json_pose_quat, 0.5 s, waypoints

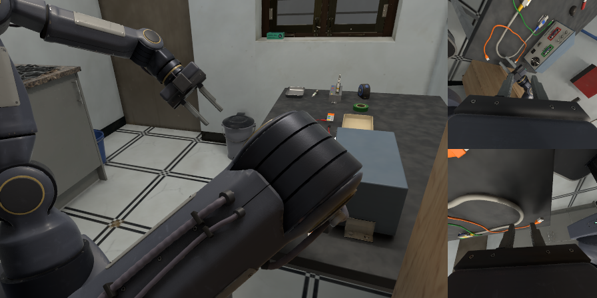R 505 72 843, -32 62 -72, -89 -45 0, 32. L 478 231 1048, 46 -56 -69, 81 -4 58, 38. Camera 196 -403 1320, 39 79 -47, 88 -46 -5
{"right": {"position": [0.505, 0.072, 0.843], "rotation": [0.196, -0.790, 0.485, 0.320], "gripper": 0.032}, "left": {"position": [0.478, 0.231, 1.048], "rotation": [0.396, 0.722, 0.567, 0.008], "gripper": 0.038}}

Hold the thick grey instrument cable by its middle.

{"right": {"position": [0.503, 0.076, 0.817], "rotation": [0.193, -0.790, 0.486, 0.320], "gripper": 0.000}, "left": {"position": [0.479, 0.232, 1.047]}}
